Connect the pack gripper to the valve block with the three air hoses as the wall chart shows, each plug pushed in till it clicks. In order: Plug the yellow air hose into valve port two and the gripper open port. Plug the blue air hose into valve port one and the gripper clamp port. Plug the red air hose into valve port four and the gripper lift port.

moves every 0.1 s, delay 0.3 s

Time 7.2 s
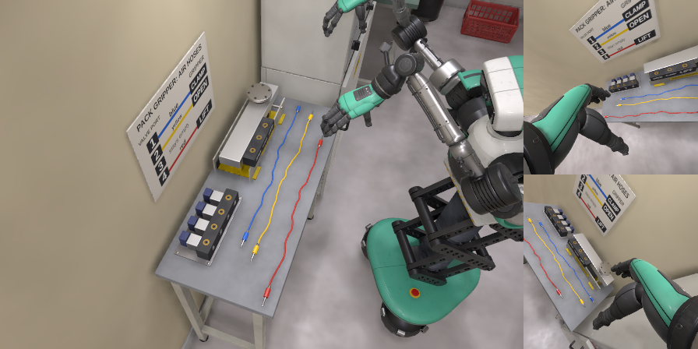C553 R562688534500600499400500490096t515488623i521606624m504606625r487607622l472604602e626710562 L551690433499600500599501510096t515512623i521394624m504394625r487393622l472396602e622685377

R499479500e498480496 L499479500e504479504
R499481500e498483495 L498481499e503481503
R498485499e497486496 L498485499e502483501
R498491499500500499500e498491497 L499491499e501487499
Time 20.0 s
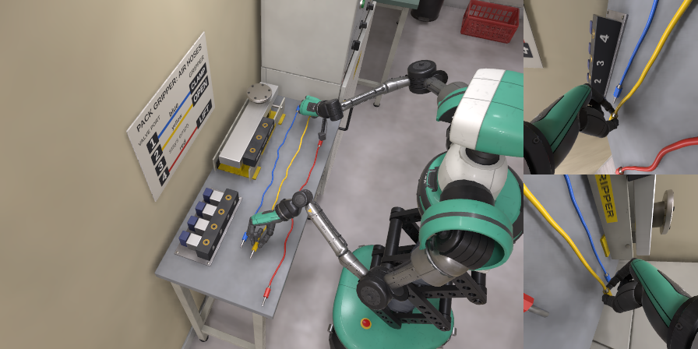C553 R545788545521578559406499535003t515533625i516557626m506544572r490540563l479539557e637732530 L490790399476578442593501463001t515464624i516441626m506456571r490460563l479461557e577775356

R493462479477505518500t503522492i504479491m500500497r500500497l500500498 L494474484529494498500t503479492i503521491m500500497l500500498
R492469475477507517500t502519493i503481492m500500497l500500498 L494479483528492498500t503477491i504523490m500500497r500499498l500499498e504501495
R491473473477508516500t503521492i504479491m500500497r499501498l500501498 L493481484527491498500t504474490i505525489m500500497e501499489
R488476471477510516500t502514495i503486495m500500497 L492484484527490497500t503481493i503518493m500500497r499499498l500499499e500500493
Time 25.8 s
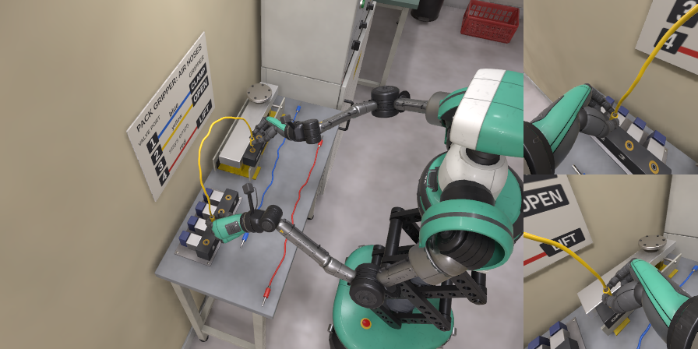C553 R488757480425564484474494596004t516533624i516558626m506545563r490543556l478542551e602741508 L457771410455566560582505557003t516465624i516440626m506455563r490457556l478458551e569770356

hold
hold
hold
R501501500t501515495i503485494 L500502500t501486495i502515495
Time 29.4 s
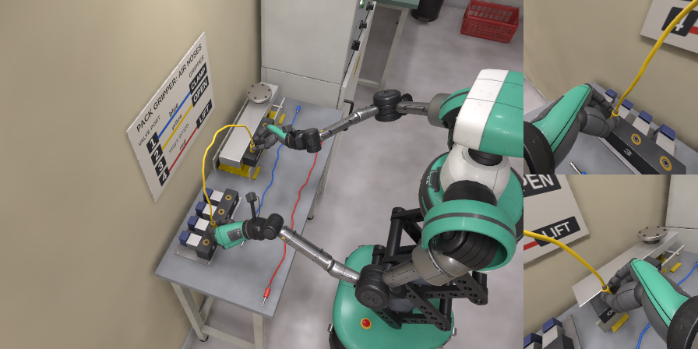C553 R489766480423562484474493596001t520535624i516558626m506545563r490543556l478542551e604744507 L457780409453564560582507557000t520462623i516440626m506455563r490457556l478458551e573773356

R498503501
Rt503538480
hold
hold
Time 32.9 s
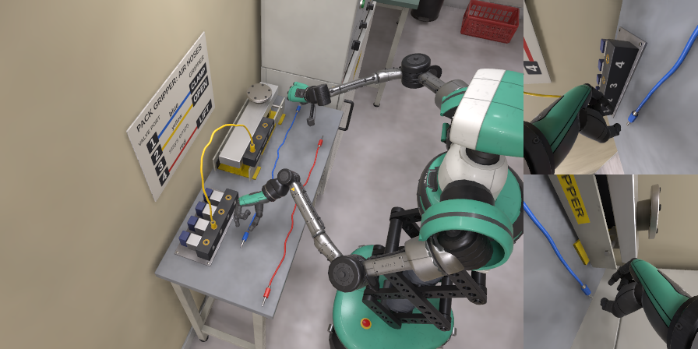C553 R534784558520574564405499531018t515524624i515570626m507543574r490540566l479539560e629726530 L480786412476573436593500464017t515475624i515430625m506457574r490460566l478461559e554757359

hold
hold
R500508500500501500500e497500499 L502508499500499500500
R500516500500503501500e494503497 L504515497
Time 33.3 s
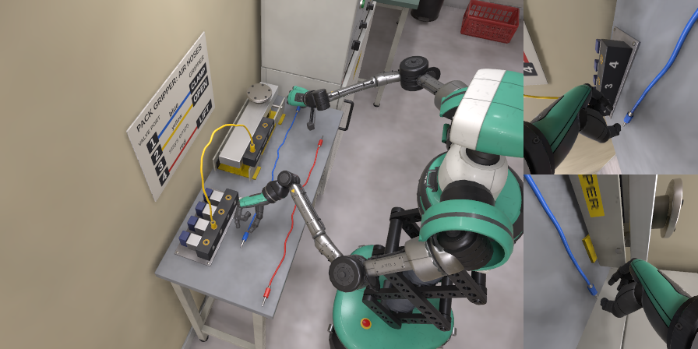C553 R534788558521573565405500530018t515524624i515570626m507543574r490540566l479539560e628728529 L480788412476573436593500464017t515475624i515430625m506457574r490460566l478461559e555757359

R500521501 L504520497500499501500
R500520500 L502519498
R501516500500501500500 L501516500
R500510499 L501509500
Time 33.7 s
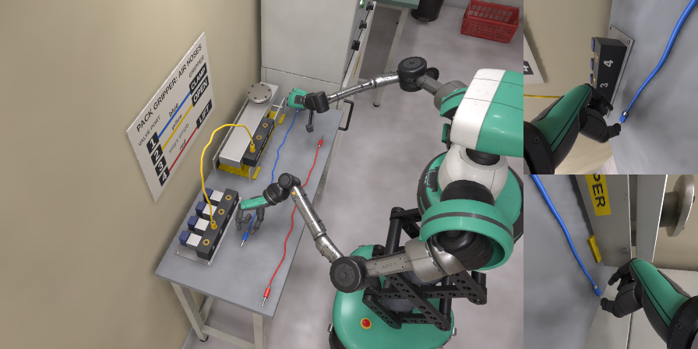C553 R534792558522573565405500532018t515524624i515570626m507543574r490540566l479539560e627728529 L481791411476573436594500465017t515475624i515430625m506457574r490460566l478461559e556758359

R500505500 L501504500
hold
hold
hold
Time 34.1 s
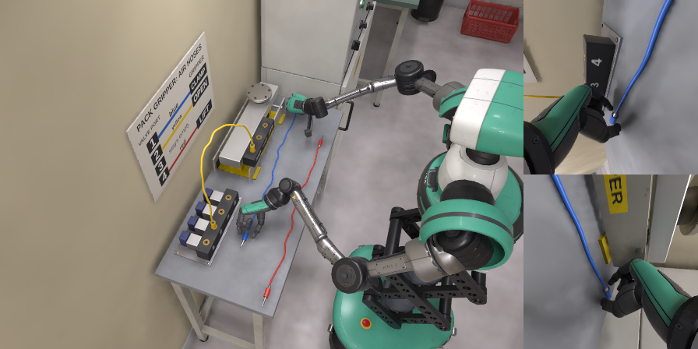C553 R534798559522573564406500533018t515524624i515570626m507543574r490540566l479539560e625731527 L482797411476573436594501465017t515475624i515430625m506457574r490460566l478461559e557760359

hold
L500501500
Rt501499501
hold
Lt501501501
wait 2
Rt501503500i500496500 L500501499t501497500i500502500
Rt500506500i500493500 Lt501494500i500505500
hold
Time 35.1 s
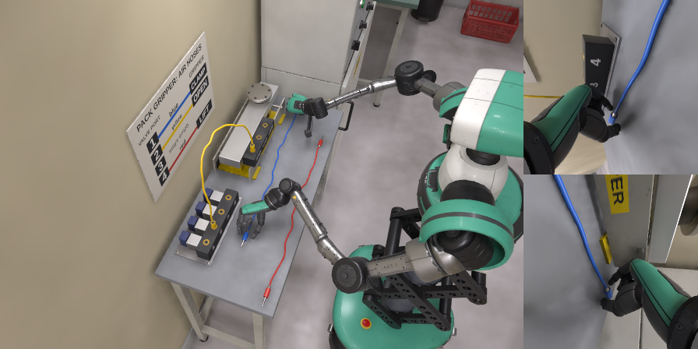C553 R534798558522573564406500533017t515525625i515570626m507543574r490540566l479539560e625731527 L482797411476573436594501465017t514475625i515430625m506457574r490460566l478461559e557760359

Rt501506500i501493500 Lt501494500i500505500
Rt501506500i501493500 Lt501494500i501505500
Rt501506500i501493500 Lt501494500i501506500
Rt500506499i501492499 Lt501494500i501506500
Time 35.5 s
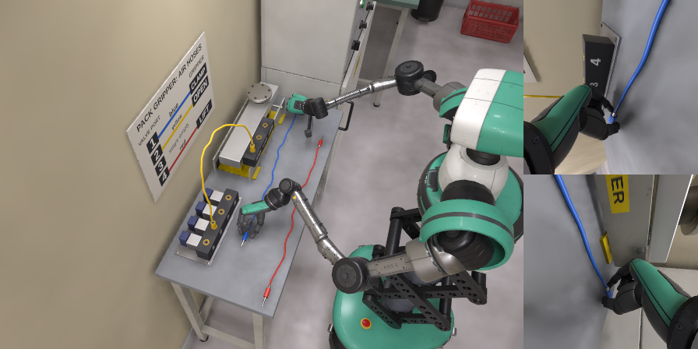C553 R534798558522573564406500533009t514530625i515564626m507543574r490540566l479539560e625731527 L482797411476573436594501465011t514471625i515433625m506457574r490460566l478461559e557760359

Rt501506498i502491497 Lt501494499i501507499
Rt502515494i503483493m500500498r500500498l500500498 Lt501494499i501508499
Rt503524490i505475488m500500497r500500497 Lt501494498i501508498
Rt503526489i505474488m500500497l501500497 Lt502485495i503517495m500500498r500500498l501500499
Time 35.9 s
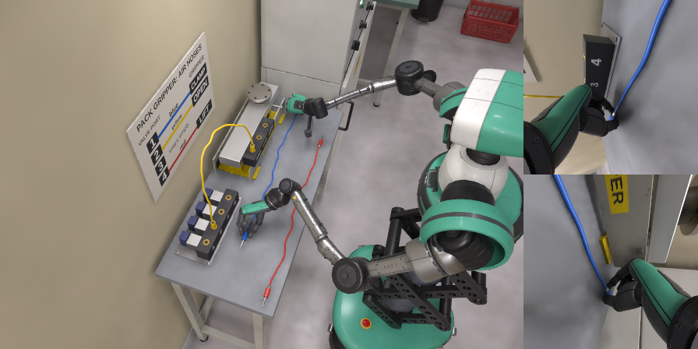C553 R534798558522573564406499533003t514534625i515560627m507543574r490540566l479539560e625731527 L482797411476573436594501465003t514465625i515437626m506457574r490460566l478461559e557760359

Rm500500497r500500497 Lt503477490i505525489m501500497r500500497l501500497
Rm500500497r500500497l501501497 Lt503474489i505528488r500500497
Rm500500497 Lm500500497r500500497l501500498
Rm500500497r499500497l500500498 Lm500500497r500500497l501499498
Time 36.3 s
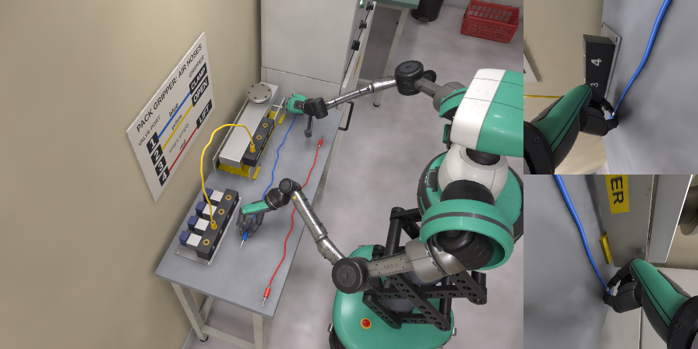C553 R534798559522573564406499533002t515535624i516558626m507544571r490540563l479539557e625731527 L482797411475573436594501465000t515463624i515438626m506457573r490460565l479461559e557760359

Rm500500497l500500498 L501502500m500500497r500500497l500500498
Rm500500497r500501497l500500498 L501502500500500499500m500500497r500500497l500500498
Lm500500497r500500497l500500498
Rm500501497r500501498l500501499
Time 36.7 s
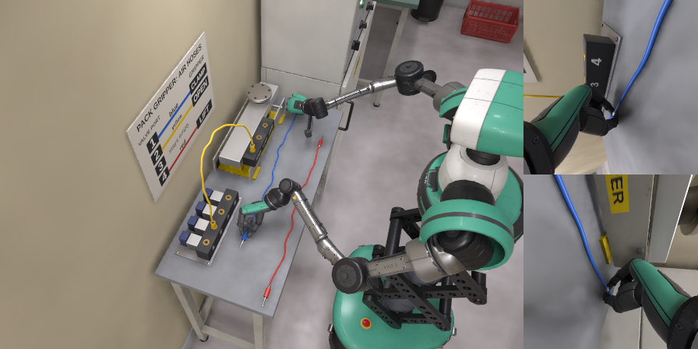C553 R534798558522573564406499533002t515535624i516558626m507544567r490540559l479540554e625731527 L482797411475573436594501465000t515462624i516439626m507456569r490460561l479460555e557760359

Lm500500497r500499498l500499498
R500498500 L501501500
R500488500r500501499l500501499 L501494500
R501473500498500501500t503521492i504477490 L501484500502500499500m500499499r499499499l500499499e495494496
R506455498492500505500t502514495i503484494r500501499l500501499 L500470498510500498500t503478491i503524490
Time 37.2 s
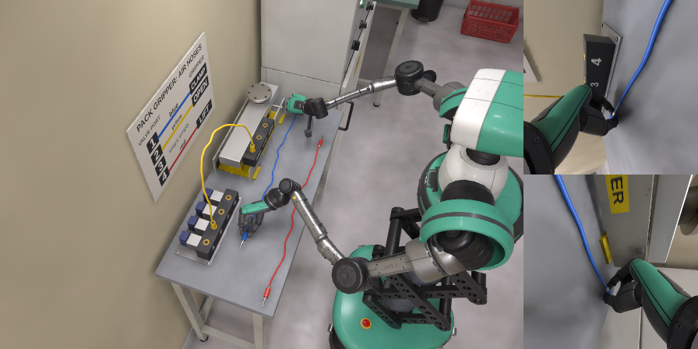C553 R534798558522573564406499533002t515535624i516558626m507545563r490541557l479541552e625731527 L482797411476573436594501465000t515462624i516439626m507456565r490460558l479460552e557760359

R511444494484500510500t502511497i501487496r499501499 L501461494519499498500t502485495i501517494m500499499r500499499
R515443486479502514500t502513496i500486495 L501460487526498498500t502487496i499515495r500498499
R515448478476503517500t503516495i502483494 L499464481529496499500t504484494i499518493
R511457471475505518500t503519493i503481492 L496470478530494499500t505481493i503520493
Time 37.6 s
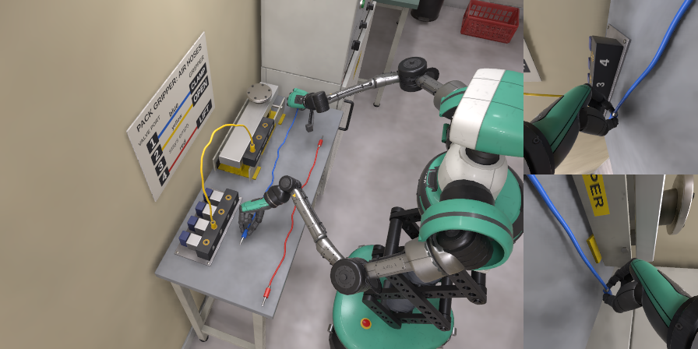C553 R534789558520576561406499533002t515535624i518558626m507545563r490542556l478542551e629727530 L482791411477576440594501465000t514462624i519439626m507456563r490459557l478458551e556758357

R504463468474507518500t503521492i504479491 L494475476530493498500t505478491i504522491
R495469466474508518500t503524491i504477490 L493479476530492498500t504476490i504524490
R489473465475510517500t504526489i505475488e507493501 L491482476530490498500t504474488i505527488
R485477463475512516500t504522491i502478490 L489485478529488497500t503477491i502524490
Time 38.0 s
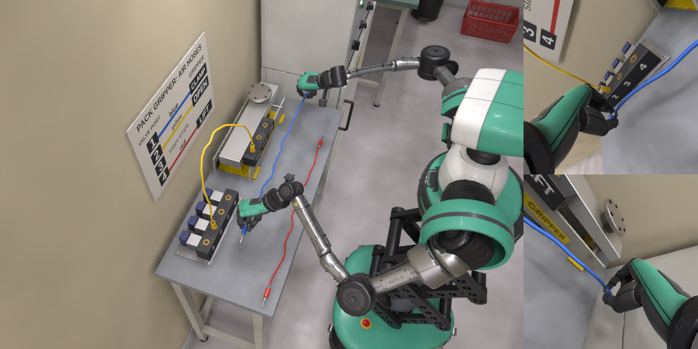C553 R539769549503594535409488539003t515534624i516558626m507545563r490543555l478542551e645719534 L482778406480594472595512472001t515463625i515439626m507455563r490457556l478458551e559759344

R483479461475513515500t504514495i500485494 L488487478528487496500t504486495i497517493
R481483459475514513500t504512497i502488496 L487489480527485495500t506488497i502513496
R479485458476515512500 L487491481526484495500t505487496
R477488457476517512500 L486494484525483495500e507507503
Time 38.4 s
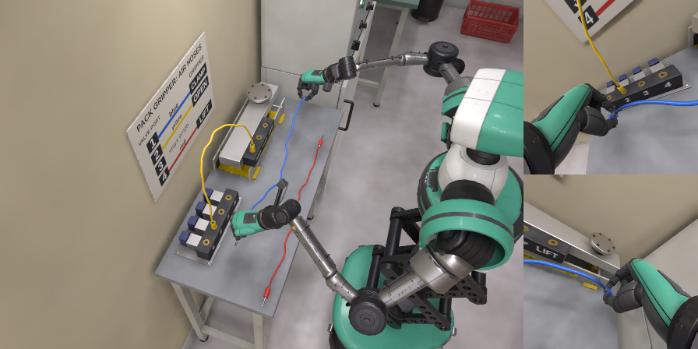C553 R535758534481598502419483556002t514535624i516558626m507545563r490543555l478542551e648717534 L478770398484598511598517491000t513462624i516439626m507455563r490457556l478458551e565762335

R475491456477518511500t502514495i502487495 L486496485524482494500t502486495
R473494456478520510500t502517494i502484494e467511493 L485498488523480494500
R472497458480521510500t503519493i503481493e463513490 L483500489522479495500
R469502467486522511500t503516495i503484494e459515486 L478504492517479500500t501485495i502514495
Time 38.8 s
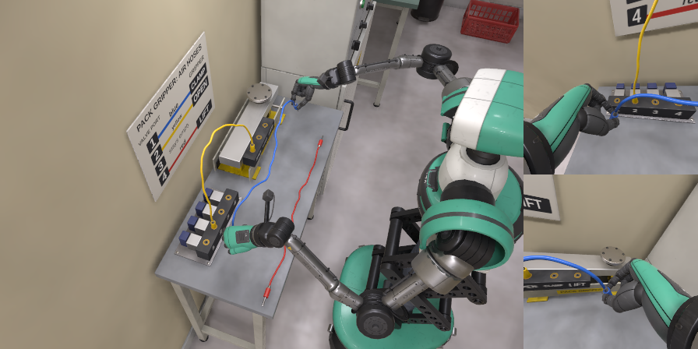C553 R525752516461589477435492576003t515534625i516558626m507545563r490543555l478542551e642719534 L473766392485589543598508517002t516464625i516439626m507455563r490457556l478458551e569765334

R469506477494522512500t502514496i502486495 L475507494511479506500t501487496i502513496
R473506489500516512500t502512496i501488495 L477507499506484509500t501486495i502514495
R481506499502509511500t502515495i502485494 L483506503504491510500t502483494i503517494
R491503503502504507500t502513496i502488496 L491503504502496507500t502480493i503519493
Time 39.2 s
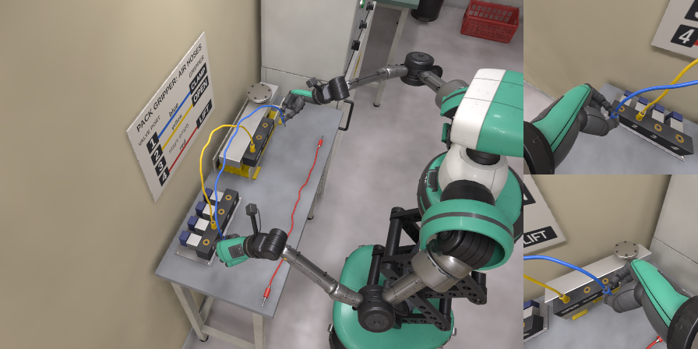C553 R513750500441575469460506591003t515534624i516558626m507545563r490543555l478542551e627724530 L466765388475574562590493544002t516464625i516439626m507455563r490457556l478458551e570769340

R498501502t502515495i502486495 Lt503478491i504521491
Rt502513496i502488496 L500499501t502480493i503519493
R500500500 Lt501487496i502513496
hold
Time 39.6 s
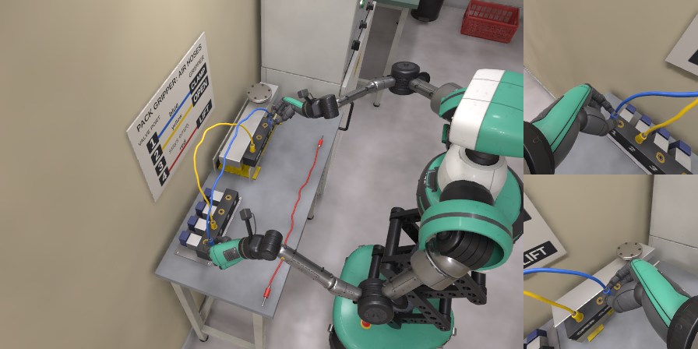C553 R504752498427566480474501597003t515534624i516558626m507545563r490543555l478542551e619729525 L457768388458566562582499557001t516463625i515439626m507455563r490457556l478458551e572771345

hold
hold
L500498500
hold
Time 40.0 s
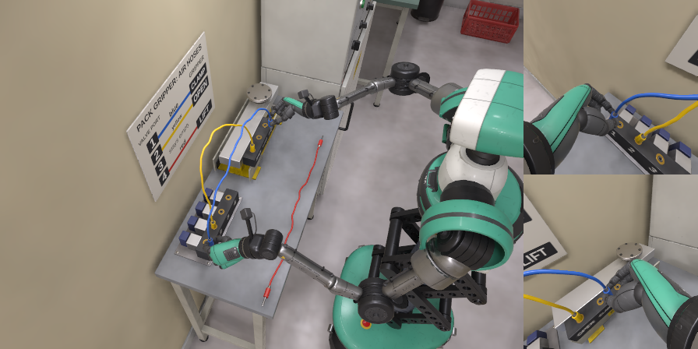C553 R504752498427565480474500597003t515534624i516558626m507545563r490543555l478542551e619730525 L457768388457566562582500557002t515464625i516439626m507455563r490457556l478458551e572771345

L500499500
hold
hold
hold
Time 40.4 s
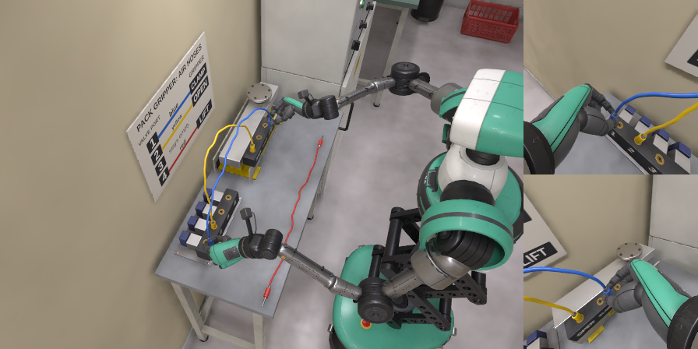C553 R504752498427565480474500597003t515534624i516558626m507545563r490543555l478542551e619730525 L457767389457566562582500557002t515464625i516439626m507455563r490457556l478458551e572771345

hold
hold
hold
hold
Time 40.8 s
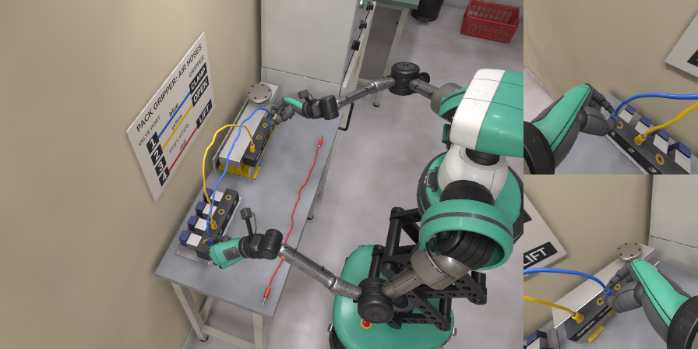C553 R504752498427565480474500597003t515534624i516558626m507545563r490543555l478542551e619730525 L457767389457566562582500557002t515464625i516439626m507455563r490457556l478458551e572771345

R492501498500500501500 L495500506
R483502496499500503500 L490501512501500501500
R478505494498500504500 L488503516502500501500
R479507495498500503500 L488505514
R485508496499500502500t502515495i502485495 L492505510501500500500
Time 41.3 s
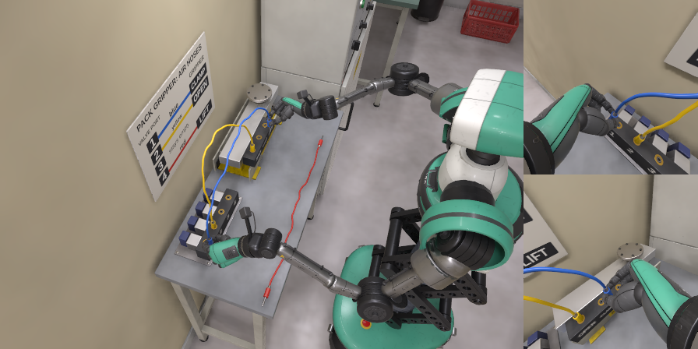C553 R502752497426565480474500597003t515534624i516558626m507545563r490543555l478542551e618730525 L456767390457565562582500557002t515464625i516439626m507455563r490457556l478458551e572771346

R492507497499500502500t502513496i502487496 L496504506
R498505498t502512496 L499503503
R500501499 L500500501
hold
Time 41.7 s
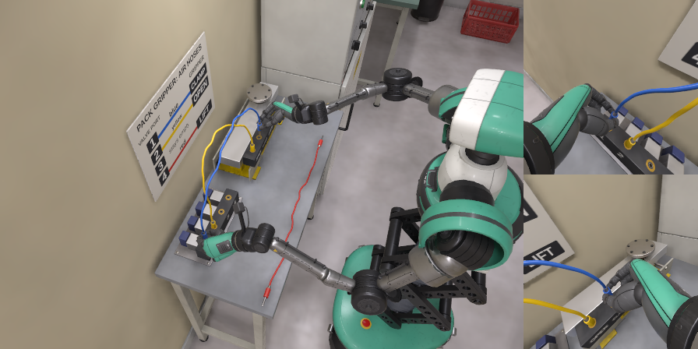C553 R494755496424562479474501597003t515534624i516558626m507545563r490543555l478542551e613732521 L452770395457564563582499557002t515464625i516439626m507455563r490457556l478458551e569770351

hold
hold
hold
hold
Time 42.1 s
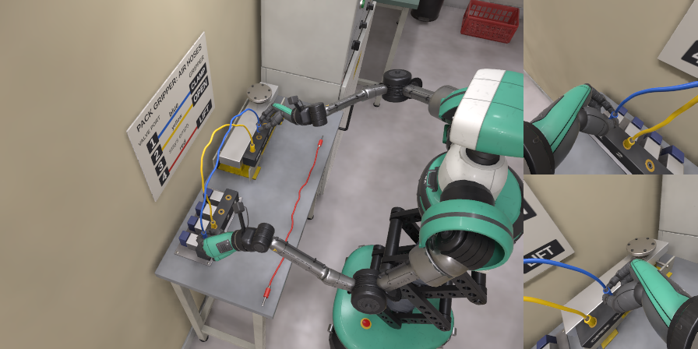C553 R494756495423561479474502597003t515534624i516558626m507545563r490543555l478542551e612733520 L452770396457564563582499557002t515464625i516439626m507455563r490457556l478458551e568770351

hold
hold
R500502499501500499500 L501502500
R500504499 L501504500
R500506499e498498499 L501506500
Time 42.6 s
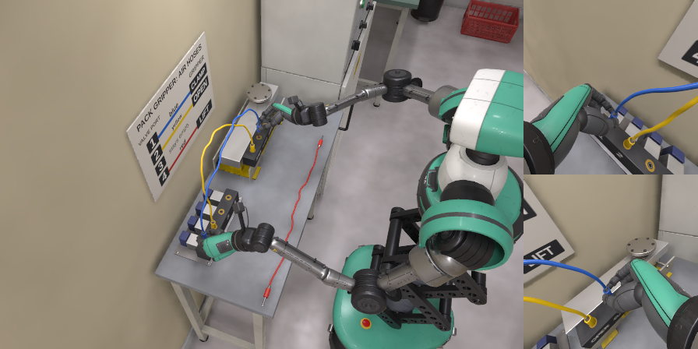C553 R494756495423561479474502597003t515534624i516558626m507545563r490543555l478542551e612733520 L452770396457564563582499557002t515464625i516439626m507455563r490457556l478458551e568770351

R500507500 L500507500
hold
L501502500
hold
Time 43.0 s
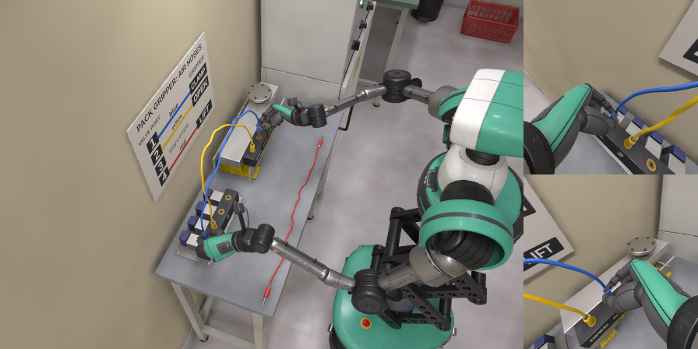C553 R494758495424562479474501597003t515534624i516558626m507545563r490543555l478542551e612733520 L452771396457564563582499557002t515464625i516439626m507455563r490457556l478458551e569770351

hold
hold
hold
hold
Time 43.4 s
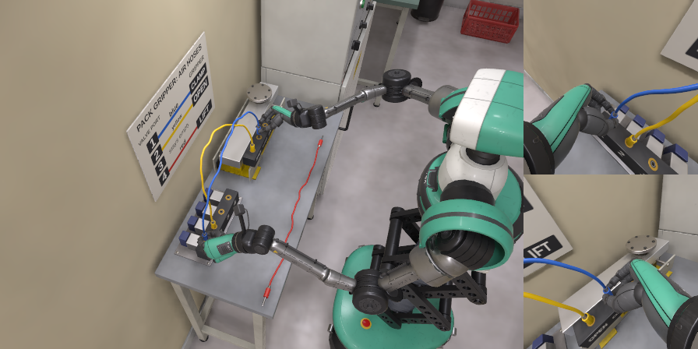C553 R494759495424562479474501597003t515534624i516558626m507545563r490543555l478542551e612733520 L452773396457564563582499557002t515464625i516439626m507455563r490457556l478458551e570770351

hold
R500502500t502515496i502485495 L500501500t501484495i502515495
R500504500t503519493i504481492 L500503500t502480492i503520492
R500507500t503520493i504480492 L500507500500500499500t502479492
R500508500t503521493 L500509500t503479492
